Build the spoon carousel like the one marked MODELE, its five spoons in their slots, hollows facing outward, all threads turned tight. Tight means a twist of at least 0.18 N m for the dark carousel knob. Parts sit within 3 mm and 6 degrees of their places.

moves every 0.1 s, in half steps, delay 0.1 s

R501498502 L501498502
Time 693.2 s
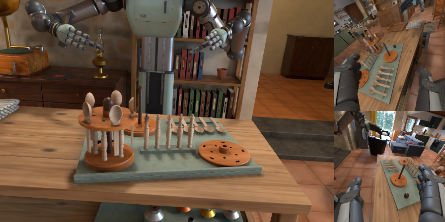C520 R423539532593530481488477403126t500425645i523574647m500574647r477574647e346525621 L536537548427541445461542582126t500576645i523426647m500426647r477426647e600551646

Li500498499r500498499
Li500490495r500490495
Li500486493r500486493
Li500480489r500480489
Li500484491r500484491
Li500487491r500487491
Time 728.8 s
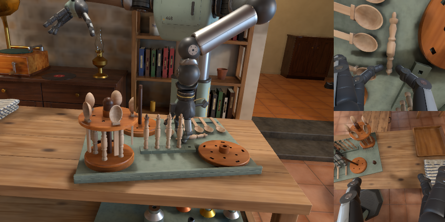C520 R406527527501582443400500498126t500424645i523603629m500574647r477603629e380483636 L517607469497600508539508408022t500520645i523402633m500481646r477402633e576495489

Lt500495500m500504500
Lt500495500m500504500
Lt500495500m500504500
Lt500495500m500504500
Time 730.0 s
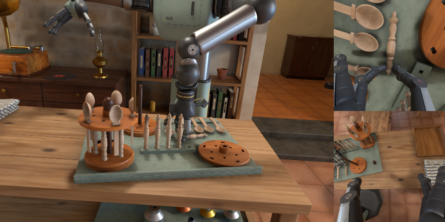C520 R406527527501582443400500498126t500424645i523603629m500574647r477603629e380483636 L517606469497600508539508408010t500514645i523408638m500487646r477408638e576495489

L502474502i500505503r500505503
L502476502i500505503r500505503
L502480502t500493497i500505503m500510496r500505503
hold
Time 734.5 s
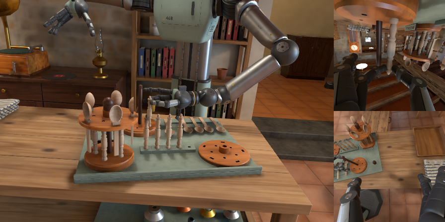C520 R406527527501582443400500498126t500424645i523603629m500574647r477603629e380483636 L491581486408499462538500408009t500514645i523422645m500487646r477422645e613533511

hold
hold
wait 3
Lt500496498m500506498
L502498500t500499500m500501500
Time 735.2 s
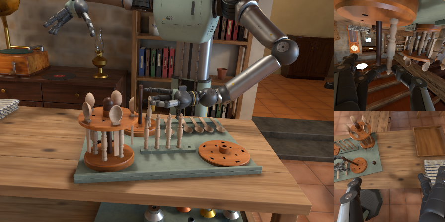C520 R406527527501582443400500498126t500424645i523603629m500574647r477603629e380483636 L491581486408500462538500408009t500514645i523422645m500487646r477422645e613532511

Lt500501500m500499500
hold
L502498502t500501500m500499500
Lt500502500
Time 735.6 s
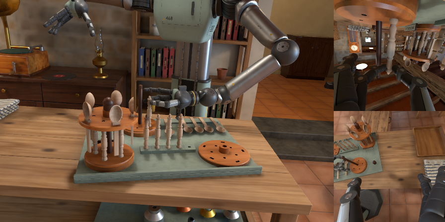C520 R406527527501582443400500498126t500424645i523603629m500574647r477603629e380483636 L491581485408500462538500408012t500515645i523422645m500485646r477422645e613532511

Lt500505500m500496500
Lt500508500i500489494m500493500r500489494
Li500483491m500494500r500483491
Li500485492r500485492
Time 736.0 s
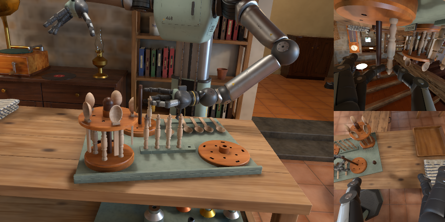C520 R406527527501582443400500498126t500424645i523603629m500574647r477603629e380483636 L491581485408500462538500408021t500520645i523418643m500481646r477418643e613532511

Li500487491r500487491
Li500490492r500490492
L502488502
L502462502
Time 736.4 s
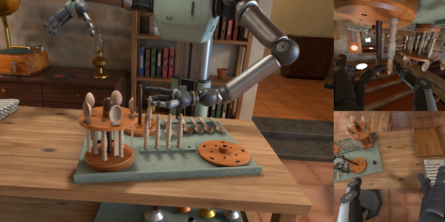C520 R406527527501582443400500498126t500424645i523603629m500574647r477603629e380483636 L491581485408500462538500408027t500523645i523401632m500479647r477401632e614532511

L504438500495500494500i500497498r500497498
L509432491484504481500
L516442482471510469500
L522462474458514458500
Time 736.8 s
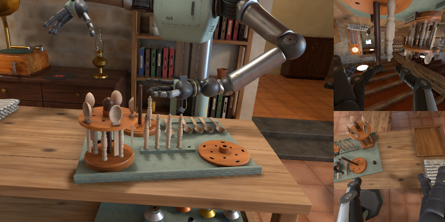C520 R406527527501582443400500498126t500424645i523603629m500574647r477603629e380483636 L492568484407505463536489407027t500523645i523398630m500479647r477398630e621520509

L523482472451516451500i500499499r500499499e527424491
L523492470450516447500
L523494470450516445500
L523496472450516447500
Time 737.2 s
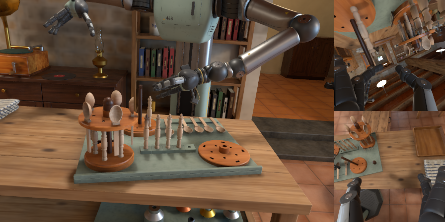C520 R406527527501582443400500498126t500424645i523603629m500574647r477603629e380483636 L497565477411532468509442419027t500523645i523399631m500479647r477399631e627505508

L523494470450518447500r500498498
L523494470450522447500
L523494470452528446500e486456485
L523496470457532448500e476450480
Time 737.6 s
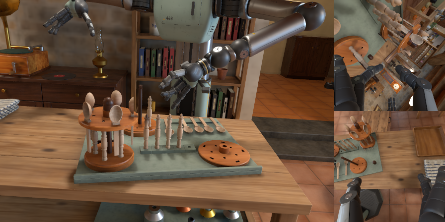C520 R406527527501582443400500498126t500424645i523603629m500574647r477603629e380483636 L502565470422553466469421448027t500523645i523399631m500479647r477399631e627496507

L523496468461534448500e472454479
L521496470463538447500e465458475
L521494470467542447500
L521494470471546447500
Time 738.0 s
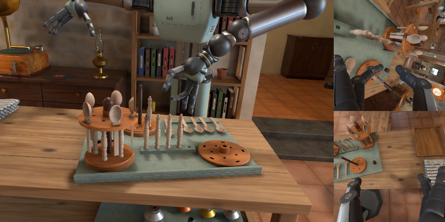C520 R406527527501582443400500498126t500424645i523603629m500574647r477603629e380483636 L506565464435569468433428481027t500523645i523399631m500479647r477399631e620486502

L521496470475548448500
L521496470475548448500
L519496472477548448500e433448476
L519498472477548448500e426446479
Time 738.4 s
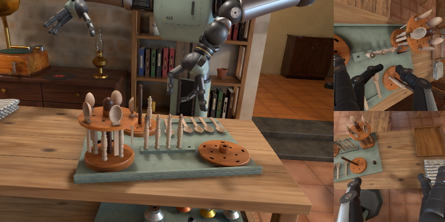C520 R406527527501582443400500498126t500424645i523603629m500574647r477603629e380483636 L511565457455585473411460523027t500523645i523399631m500479647r477399631e608475497

L518502474477546452500
L516516478482538460500
L513528485487528469500
L507536493492514485500
